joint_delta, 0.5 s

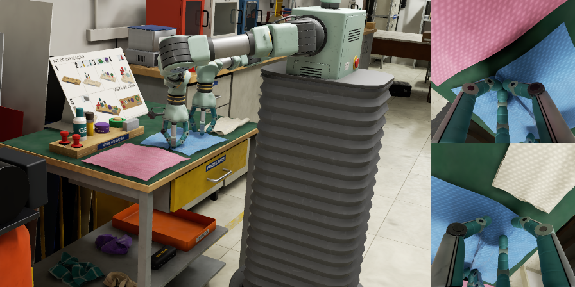R joints 69 4 -92 88 -144 105 54, 437 61 829, 0 0 -100, -100 3 0, 38, tips 0 -32 148, 23 13 147, -20 12 147. L joints 80 46 -110 107 -129 79 41, 445 244 814, 1 0 -100, 100 -4 1, 1, tips 0 8 143, 7 -6 142, -7 -6 142. Torso joints 403. Base. Camera -467 1701 1382, 44 -85 -31, -88 -47 6

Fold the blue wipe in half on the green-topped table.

R504497501500503503500545t500483499i521512499m477513499 L496499499497500498500499t500487493i486510490m514510490 B500500500
